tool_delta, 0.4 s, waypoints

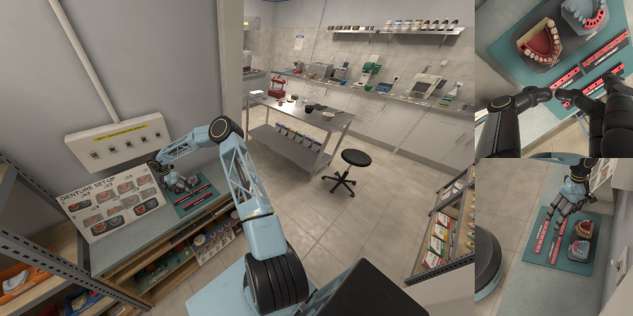R -396 835 675, 16 99 4, 99 -16 0, 3, tips 0 -15 158, 30 98 176, 0 12 160, -30 94 176. Camera 914, 0 64 77, 100 0 0

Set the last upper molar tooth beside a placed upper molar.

R549466496502511447497t500504498i500500500m500494497r500500500
